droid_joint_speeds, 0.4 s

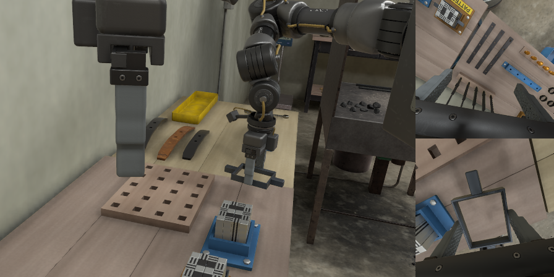R joints 90 65 -119 137 -70 -20 13, 313 -379 95, 0 0 -100, -56 -83 0, 78. L joints 127 5 -129 67 -74 47 146, 613 155 406, 0 0 -100, 0 100 0, 110. Torso joints 812. Base. Camera 608 494 537, -17 -91 -36, -98 16 8

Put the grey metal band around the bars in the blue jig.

[0.06, -0.70, 0.05, -0.12, 0.01, 0.14, 2.05, 0.36, -0.01, 0.00, 0.01, 0.00, 0.00, -0.01, 0.01, 0.00, 0.003, 0.000, 0.000, 0.000]
